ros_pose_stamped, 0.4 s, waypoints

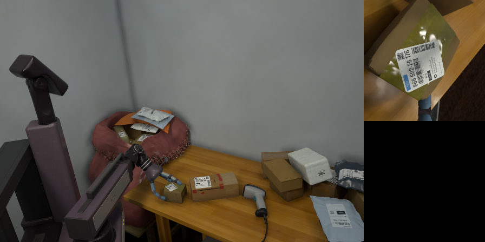R 372 320 57, 58 -40 -71, -30 -92 26, 125, tips 0 -78 147, 71 41 147, -43 26 147. Camera 308 -1003 989, 11 91 -40, 98 -16 -10
pose: {position: {x: 0.3717, y: 0.3196, z: 0.0568}, orientation: {x: 0.919, y: -0.099, z: 0.337, w: 0.179}}
gripper: {position: 0.1245}
thumb: {thumb_x: 0.0000, thumb_y: -0.0783, thumb_z: 0.1468}
index: {index_x: 0.0711, index_y: 0.0411, index_z: 0.1468}
middle: {middle_x: -0.0433, middle_y: 0.0256, middle_z: 0.1466}

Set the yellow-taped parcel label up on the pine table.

pose: {position: {x: 0.3717, y: 0.3196, z: 0.1068}, orientation: {x: 0.919, y: -0.099, z: 0.337, w: 0.179}}
gripper: {position: 0.1251}
thumb: {thumb_x: 0.0000, thumb_y: -0.0783, thumb_z: 0.1469}
index: {index_x: 0.0702, index_y: 0.0406, index_z: 0.1472}
middle: {middle_x: -0.0434, middle_y: 0.0259, middle_z: 0.1473}
